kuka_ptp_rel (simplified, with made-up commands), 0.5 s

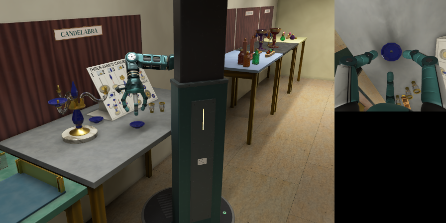R joints -77 -8 104 41 -98 89, 66 255 100, -1 1 -100, 99 -13 -1, 68, tips 0 -42 152, 36 21 153, -37 21 152. Torso joints 826. Base. Camera -1264 518 587, 89 -29 -35, -31 -95 -2

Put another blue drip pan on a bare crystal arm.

PTP_REL {A1 1.61, A2 0.11, A3 -5.48, A4 -0.55, A5 1.99, A6 -5.81}
GRIP(68.1)
